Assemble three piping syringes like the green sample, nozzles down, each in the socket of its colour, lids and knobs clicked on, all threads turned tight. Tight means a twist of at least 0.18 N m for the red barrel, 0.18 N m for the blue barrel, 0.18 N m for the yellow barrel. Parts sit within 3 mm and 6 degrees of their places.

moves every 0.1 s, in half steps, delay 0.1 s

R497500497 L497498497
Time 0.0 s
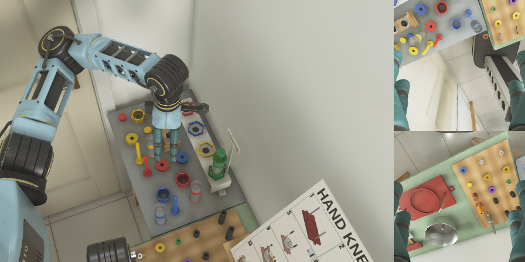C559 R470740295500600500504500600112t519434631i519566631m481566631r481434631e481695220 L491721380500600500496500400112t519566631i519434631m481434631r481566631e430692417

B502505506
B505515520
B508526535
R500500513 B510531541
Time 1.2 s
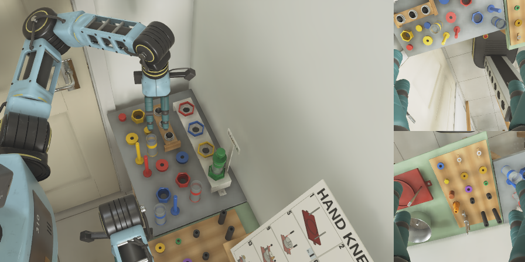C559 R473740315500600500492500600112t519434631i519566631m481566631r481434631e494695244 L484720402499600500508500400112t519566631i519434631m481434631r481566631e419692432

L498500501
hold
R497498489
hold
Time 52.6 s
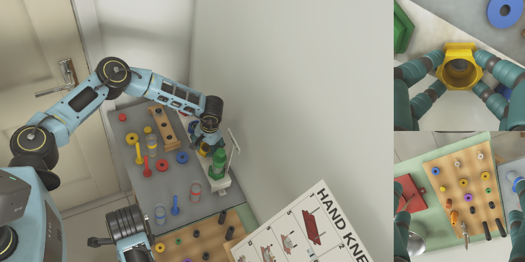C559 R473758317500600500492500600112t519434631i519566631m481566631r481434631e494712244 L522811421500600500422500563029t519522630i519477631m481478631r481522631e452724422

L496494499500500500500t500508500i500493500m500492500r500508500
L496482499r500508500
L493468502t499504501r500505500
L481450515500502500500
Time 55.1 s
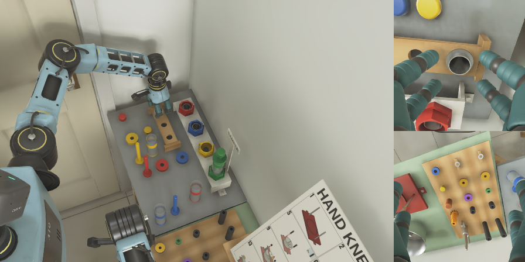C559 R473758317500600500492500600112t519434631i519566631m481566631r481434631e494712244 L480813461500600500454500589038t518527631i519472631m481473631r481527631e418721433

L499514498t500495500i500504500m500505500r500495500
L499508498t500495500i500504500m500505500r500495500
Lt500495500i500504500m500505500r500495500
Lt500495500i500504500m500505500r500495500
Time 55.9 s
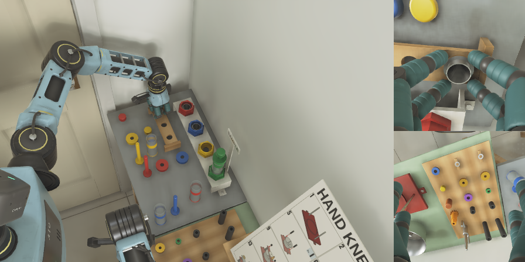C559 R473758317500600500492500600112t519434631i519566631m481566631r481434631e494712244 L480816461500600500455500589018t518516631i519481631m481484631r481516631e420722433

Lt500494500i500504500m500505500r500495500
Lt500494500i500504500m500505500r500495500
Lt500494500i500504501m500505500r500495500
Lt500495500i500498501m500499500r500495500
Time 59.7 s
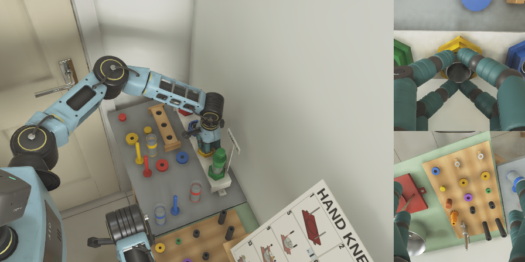C559 R473758317500600500492500600112t519434631i519566631m481566631r481434631e494712244 L522807421500600500462500593001t521505631i519488631m481492631r481507631e450724423

hold
hold
Lt499496497i500509496m500509495r500491495
Lt499507500i500499499m500497499r500503499
Lt499519501i500487500m500484500r500517500
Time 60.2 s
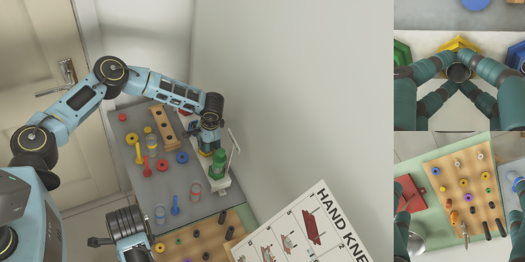C559 R473758317500600500492500600112t519434631i519566631m481566631r481434631e494712244 L522807421500600500462500592001t521506630i519488631m481492631r481507631e450724423

L496496499t499523501i500483501m500479501r500521501
Lt498517501i500484501m500482501r500518501
L496494499i500491500
L494486498t499502500i500496500
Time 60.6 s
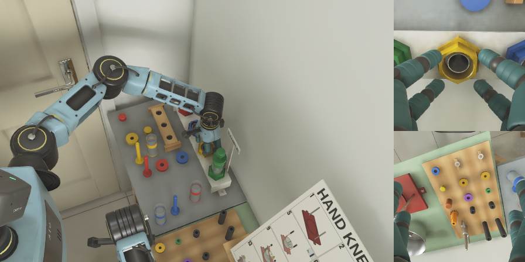C559 R473758317500600500492500600112t519434631i519566631m481566631r481434631e494712244 L522807421500600500462500593039t519528631i519473631m481474631r481526631e450724423

L488472498i500499500
L467458498500498500500
L442448499500494500500
L413448503500492500500
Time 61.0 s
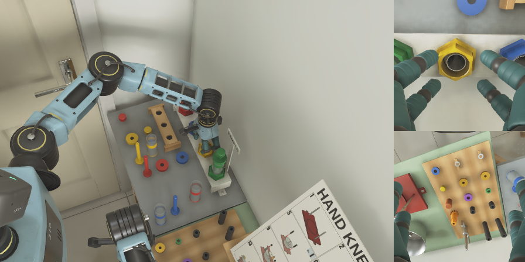C559 R473758317500600500492500600112t519434631i519566631m481566631r481434631e494712244 L519802421500600500461500592042t519529631i519471631m481471631r481529631e447723425

L396454504498488499500
L383466507498486501500
L379476505499484502500
L379486505499486502500
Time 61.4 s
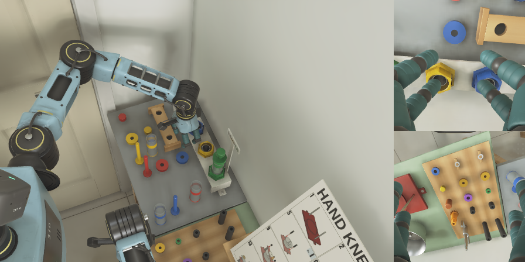C559 R473758317500600500492500600112t519434631i519566631m481566631r481434631e494712244 L501795422501600500455500589042t519529631i519471631m481471631r481529631e429720431

L386494503499486502500
L401504504499488502500
L418512502499492502500
L441518501
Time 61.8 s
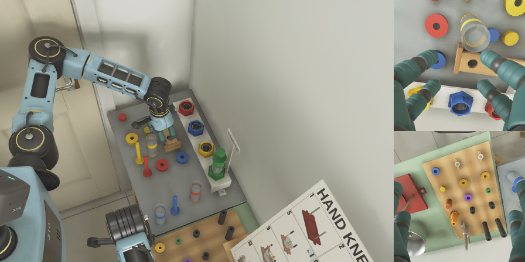C559 R473758317500600500492500600112t519434631i519566631m481566631r481434631e494712243 L482794423501600501448500585042t519529631i519471631m481471631r481529631e410718433

L460520501
L479512500499498502500
L490506497
hold
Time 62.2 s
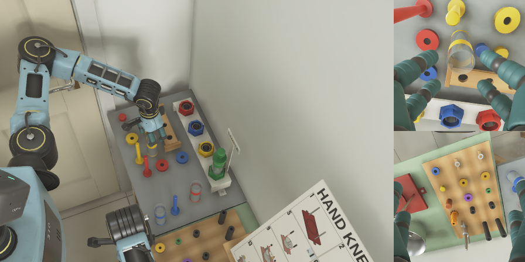C559 R473758317500600500492500600112t519434631i519566631m481566631r481434631e494712243 L476797424501600500447500585042t519529631i519471631m481471631r481529631e403718432

hold
hold
L496520499t500495500i500505500m500505500r500495500
L496542501
L498556501t500494500i500505500m500506500r500495500
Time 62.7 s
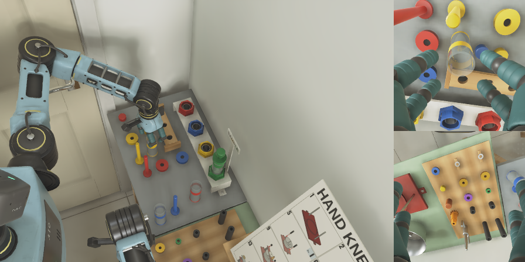C559 R473758317500600500492500600112t519434631i519566631m481566631r481434631e494712244 L476798424500600500446500584040t519528631i519472631m481472631r481528631e404718432

L498554499t500494500i500505500m500506500r500495500
L498542499t500494500i500505500m500506500r500495500
L498528499t500494500i500505500m500506500r500495500
L497516497t500494500i500505500m500506500r500495500
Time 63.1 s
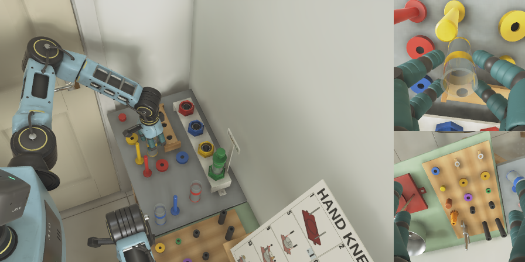C559 R473758317500600500492500600112t519434631i519566631m481566631r481434631e494712244 L476808424500600500446500584026t519520631i519478631m481479631r481522631e407719432

L499508498t500494500i500505500m500506500r500495500
Lt500494500i500505500m500506500r500495500
Lt500500499i500505500m500500499r500495500
Lt500497499i500502499m500504498r500497499
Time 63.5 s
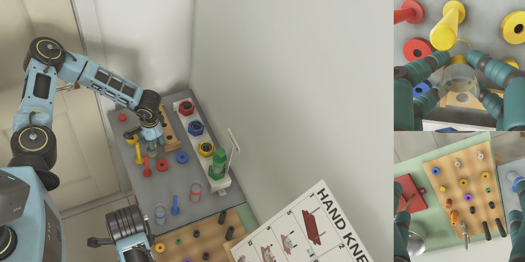C559 R473758317500600500492500600112t519434631i519566631m481566631r481434631e494712244 L476810424500600500446500584015t519514632i519483631m481484632r481517631e408719432

L499498498t500493497i500508497m500510496r500492497
L499490498t500489496i500513495m500516494r500487494
L501476498t500489496i500514494m500517494r500486494
L507454498
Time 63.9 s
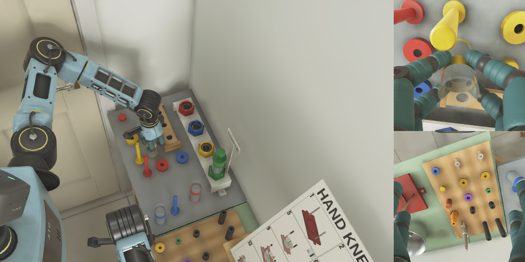C559 R473758317500600500492500600112t519434631i519566631m481566631r481434631e494712244 L476810424500600500446500584012t519513631i519485631m481485631r481515631e408719432

L516434496500498500500e490502497
L537418494500492500500
L558414494500486500500m500514494
L581424493500478500500
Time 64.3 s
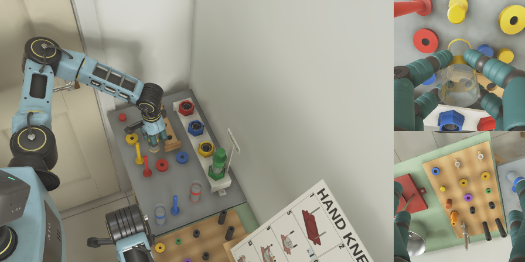C559 R473758317500600500492500600112t519434631i519566631m481566631r481434631e494712244 L479800424500600500445500584010t520512631i519486630m481486631r481514630e407719432

L597440490500470500500
L608462489500464500500e605496498
Re501508504 L614478488500460500500e614492490
L612492490500462500500e615492480
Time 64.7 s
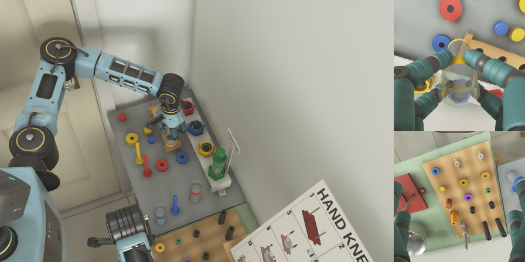C559 R473758317500600500492500600112t519434631i519566631m481566631r481434631e494712244 L495789423500600500432500573010t520512631i519486630m481486631r481514630e420719433

L605500490501464498500e608496474
L592506492502472499500
L576510491503480497500
L554514493503486497500
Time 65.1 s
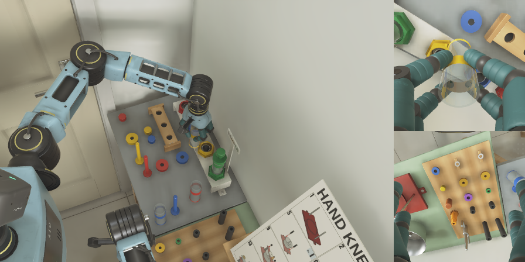C559 R473758317500600500492500600112t519434631i519566631m481566631r481434631e494713244 L514789421499600499418500557010t520512631i519486630m481486631r481514630e439718429

L535514496
L518510497501496498500
hold
hold
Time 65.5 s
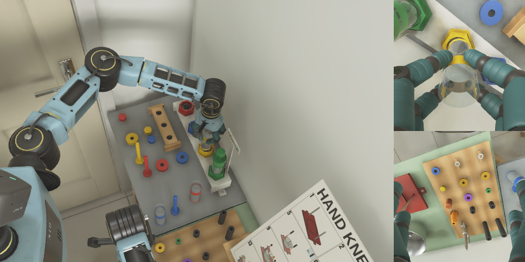C559 R473758317500600500492500600112t519434631i519566631m481566631r481434631e494713244 L522791421500600500415500552010t520512631i519486630m481486631r481514630e447719425

hold
hold
L498500499
hold
L498504499
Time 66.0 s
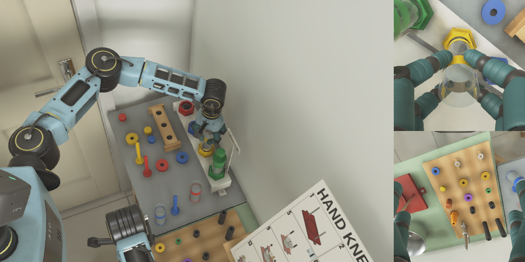C559 R473758317500600500492500600112t519434631i519566631m481566631r481434631e494713244 L522792421500600500414500552010t520512631i519486630m481486631r481514630e447719425

L498508499
L498512499
L497512497
L497510497
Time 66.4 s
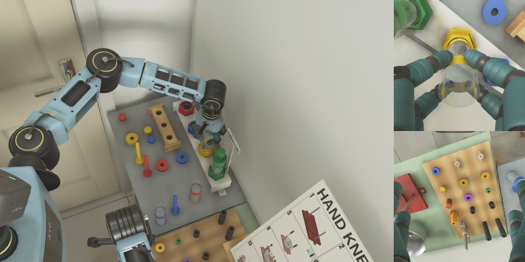C559 R473758317500600500492500600112t519434631i519566631m481566631r481434631e494713244 L522793421500600500414500552010t520512631i519486630m481486631r481514630e447720425

L497508497t498492497i501513495m501514495r501487495
L499508498i501513495m501514495r501487495
L499506498i501513495m501514495r501487495
L499498498i501513495m501514495r501487495
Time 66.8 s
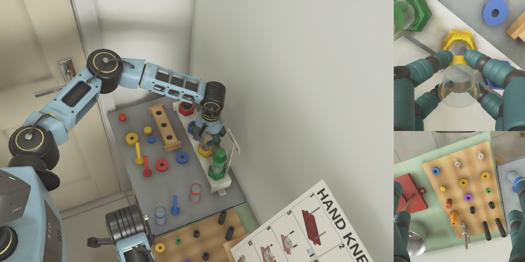C559 R473758317500600500492500600112t519434631i519566631m481566631r481434631e494713244 L522795421500600500414500552010t519512631i519486630m481486631r481514630e447720425

Li501513495m501514494r501487495
Li501513495m501514494r501487495
Li501513495m501514494r501487495
Li501513495m501514494r501487495
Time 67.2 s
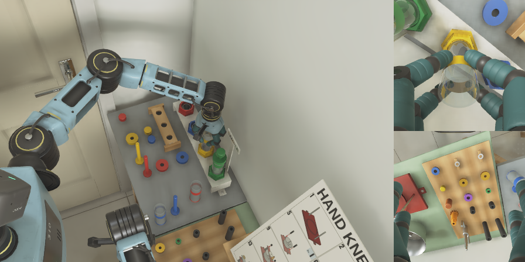C559 R473758317500600500492500600112t519434631i519566631m481566631r481434631e494713244 L522795421500600500414500552010t519512631i519486630m481486631r481514630e447720425

Li501513495m501514495r501487495
L498498499500504500500t499491496i501514494m501515494r501486494
L498498499500538500500t499489495i501517492m501518492r501483492
L498498499501582498500t499488495i501517492m501519491r501482492
L499500498502616499500i502517492m502519491r502483492
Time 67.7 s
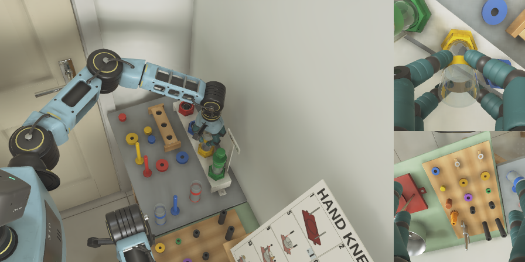C559 R473758317500600500492500600112t519434631i519566631m481566631r481434631e494713244 L522795421500600500418500557010t519512630i519486630m481486631r481514630e447720425

L499500498502630501500i502517492m502518491r502483492
L499500498502634501500i502517492m502518491r502483492
L499498498502636501500i502517493m502518492r502483493
L498498499502638501500i502517492m502518492r502483492
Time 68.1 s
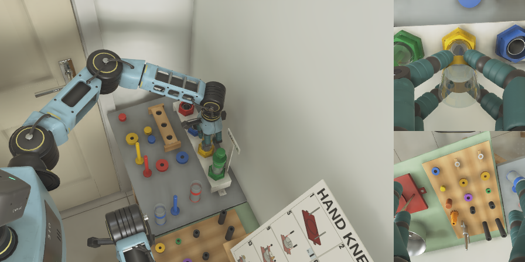C559 R473758317500600500492500600112t519434631i519566631m481566631r481434631e494713244 L522795421500600500477500597009t519512630i519486630m481487630r481514630e447721425

L498498499502638501500i502517492m502518492r502483492e507496498
L498498499500636500500i502517492m502518492r502483492
L499498498500636500500i502517492m502518492r502483492
L497500497502636501500i502517492m502518492r502483492
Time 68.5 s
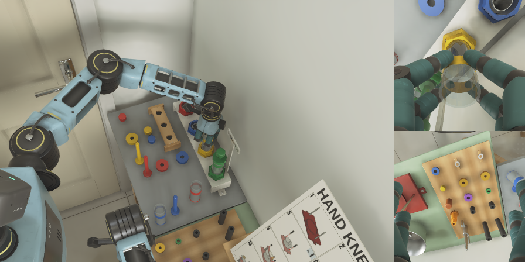C559 R473758317500600500492500600112t519434631i519566631m481566631r481434631e494713244 L522795421500600500557500582009t519512630i519486630m481487630r481514630e447721425

L497500497502636499500i502517492m502518492r502483492
L497498497502636499500i502517492m502518492r502483492
L498498499500634500500i502517492m502518492r502483492
L498498499502600501500i502517492m502518492r502483492
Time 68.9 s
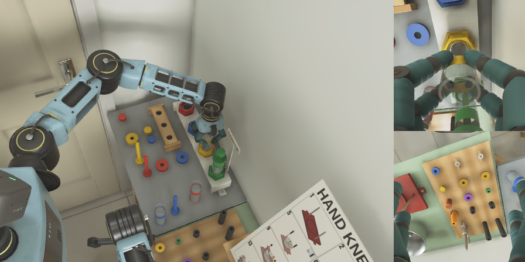C559 R473758317500600500492500600112t519434631i519566631m481566631r481434631e494713244 L522795421500600500599500514009t519512630i519486630m481487630r481514630e447721425

L498498499500556500500i502517492m502518492r502483492
L499498498501520498500i502517492m502518492r502483492
Li502517492m502518492r502483492
Li502517492m502518492r502483492
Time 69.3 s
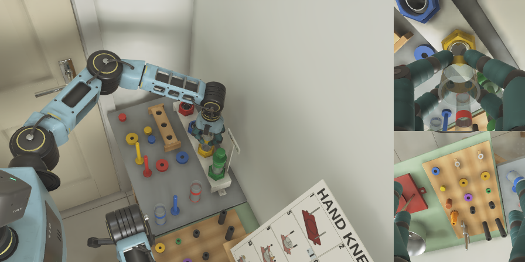C559 R473758317500600500492500600112t519434631i519566631m481566631r481434631e494713244 L522795421500600500595500470009t519512630i519486630m481487630r481514630e447721425

L498498499500500500500t499490496i502514494m502515494r502485494
Lt499496499i501506498m501507498r501494498
Lt500501500i500499500m500499500r500501500
L499498498500498500500t500503500i500497500m500497500r500503500
L499500498500494500500t500504500i500496500m500496500r500504500
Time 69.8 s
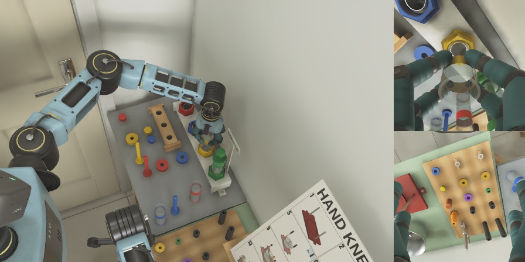C559 R473758317500600500492500600112t519434631i519566631m481566631r481434631e494713244 L522795421500600500595500470012t519513631i519485630m481486631r481515631e447721425

L499500498500460500500t499507500i500494500m500494500r500505500e505494497
L498498499500414500500t499508500i500494500m500494500r500506500
L498498499500380500500t499505500i500497500r500502500
L497498497500364500500t500501500i500500501m500499500
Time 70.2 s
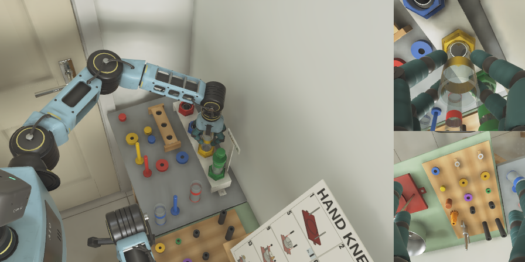C559 R473758317500600500492500600112t519434631i519566631m481566631r481434631e494713244 L522795421500600500600500491025t519520631i519479630m481480631r481520631e447721425

L497498497500360500500
L497498497500360500500
L499498498500360500500
L499498498500360500500e505496497
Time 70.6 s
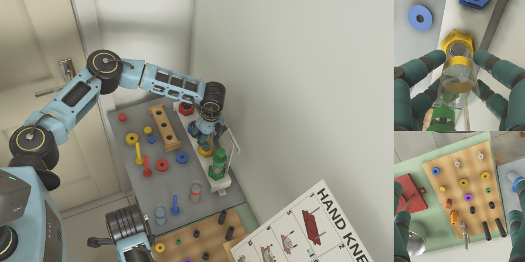C559 R473758317500600500492500600112t519434631i519566631m481566631r481434631e494713244 L522795421500600500573500568026t519521631i519479631m481479631r481521631e447721425

L499498498500358500500
L499498498498358499500
L499498498498360499500
L498498499498360499500
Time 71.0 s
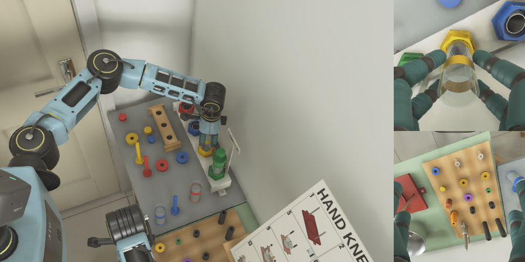C559 R473758317500600500492500600112t519434631i519566631m481566631r481434631e494713244 L522795421500600500497500600026t519521631i519479631m481479631r481521631e447721425

L496498499500360500500
L496498499500362500500e507496498
L497498497500398500500
L499496498500444500500
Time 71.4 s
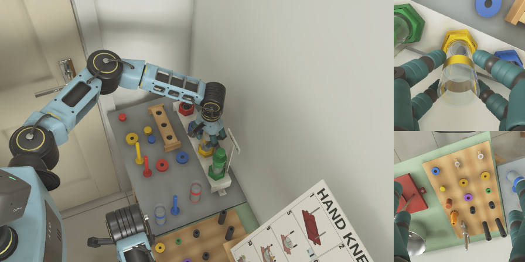C559 R473758317500600500492500600112t519434631i519566631m481566631r481434631e494713244 L522795421500600500423500563026t519521631i519479631m481479631r481521631e447721425

hold
hold
hold
Lt500497500i500505499m500503500r500498500
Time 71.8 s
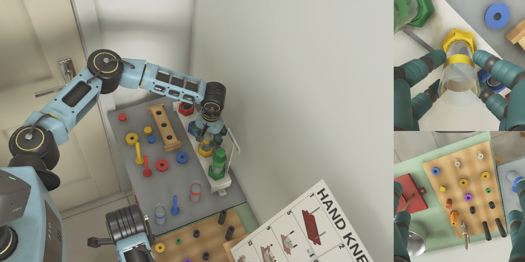C559 R473758317500600500492500600112t519434631i519566631m481566631r481434631e494713244 L522795421500600500410500543026t519521631i519479631m481479631r481521631e448720425

Lt500496500i500506499m500504500r500496500
L499498498501502498500t500496500m500504500
L499498498501510498500t500496500i500505500m500504500r500496500
L497498497500550500500t500501500i500499500m500504500r500496500
L497500497500594500500t500501500i500499500m500504500r500496500
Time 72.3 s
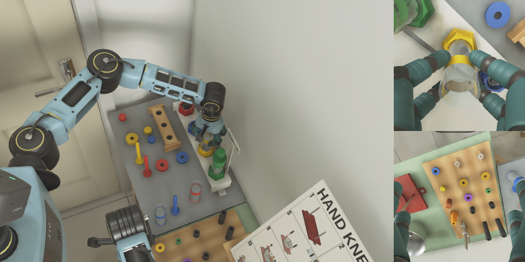C559 R473758317500600500492500600112t519434631i519566631m481566631r481434631e494713244 L522795421500600500412500547017t519517631i519483631m481484631r481517631e447720425

L498500499500624500500t500498500i500504499m500502500r500498500
L498500499500636500500t500492498i500513496m500507497r500492497
L499498498502640501500t500487495i500520492m500513494r500485493
L497498497502642501500t500487494i500521490m500516492r500483492
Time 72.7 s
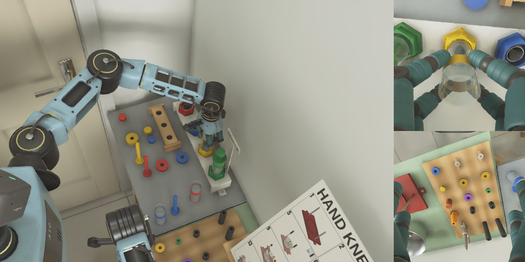C559 R473758317500600500492500600112t519434631i519566631m481566631r481434631e494713244 L522795421500600499465501594016t519516631i519484631m481487630r481514630e447721425

L499498498502642499500i500521491m500515494r500485493e502496499
L498498499502642499500t499489496i500520491m500513494
L498498499502640499500i500519492
L499498498502640501500
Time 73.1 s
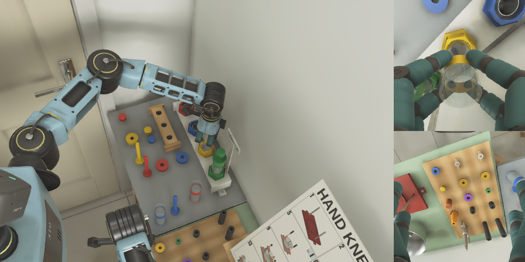C559 R473758317500600500492500600112t519434631i519566631m481566631r481434631e494713244 L522795421500600500548500588013t519514630i519485631m481489629r481513630e447721425

L499498498502640501500
L499498498502642501500
L496498499500642500500
L496498499501634498500
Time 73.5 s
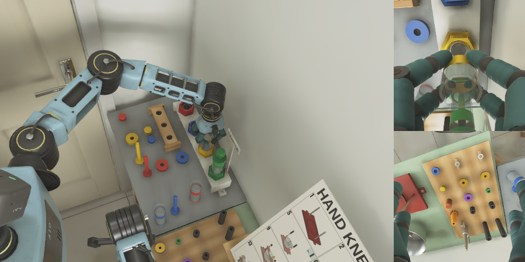C559 R473758317500600500492500600112t519434631i519566631m481566631r481434631e494713244 L522795421500600500598500521013t519515630i519485631m481489629r481513630e447721425

L498498499501594498500
L499498498e502494499
hold
Lt499492498i500514495m500506498r500492497
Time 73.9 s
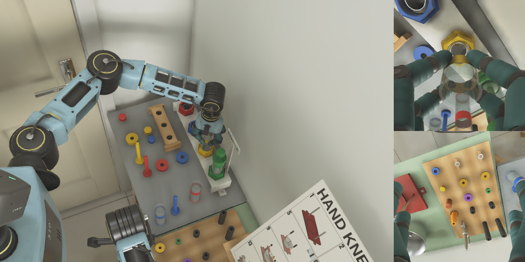C559 R473758317500600500492500600112t519434631i519566631m481566631r481434631e494713244 L522796421500600500595500470013t519515630i519485631m481489629r481513630e447721425

hold
Lt499492497
Lt499494498i500511496m500506498r500493498
Lt500498499i500504499m500502499r500498499
Lt500501500i500499500m500499500r500501500
L498498499502498501500t500503500i500497500m500497500r500503500
L498498499502490501500t500504500i500496500m500496500r500504500
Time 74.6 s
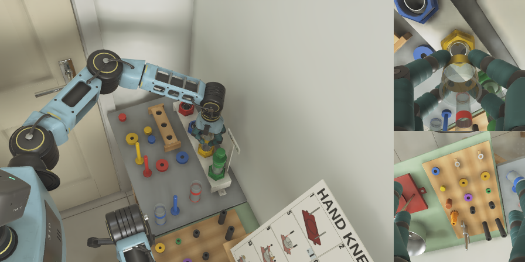C559 R473758317500600500492500600112t519434631i519566631m481566631r481434631e494713244 L522795421500600500595499470018t519517631i519483631m481487630r481515630e447721425

L498498499500450500500
L499498498500406500500
L497498497500376500500
L497498497500364500500
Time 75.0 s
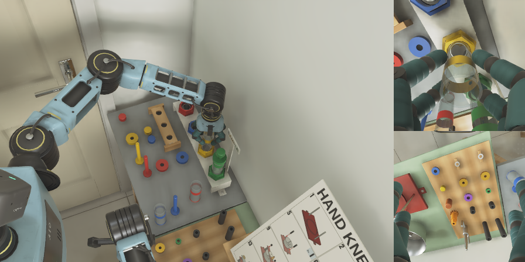C559 R473758317500600500492500600112t519434631i519566631m481566631r481434631e494713244 L522795421500600500600500505024t519520631i519480631m481483630r481518630e447721425

L497498497498360499500
L499498498498358499500
L498498499500358500500e505496497
L498498499500360500500
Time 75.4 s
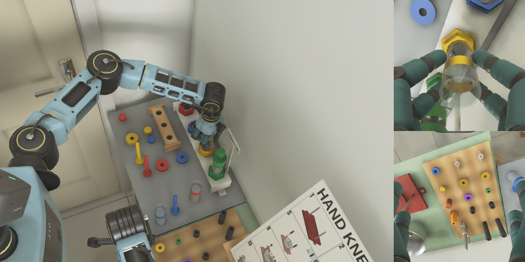C559 R473758317500600500492500600112t519434631i519566631m481566631r481434631e494713244 L522795421500600500562500578025t519520631i519480631m481483630r481518630e447721425

L499496498500360500500
L499498498498360499500
L499498498498358499500
L496498499500358500500
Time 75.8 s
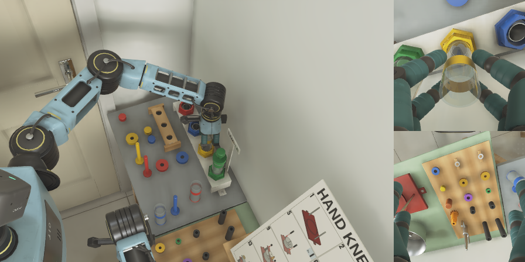C559 R473758317500600500492500600112t519434631i519566631m481566631r481434631e494713244 L522795421500600500482500598025t519520631i519480631m481483630r481518630e447721425

L496498499500360500500e502496499
L497498497500368500500
L499498498500408500500
L499498498500452500500
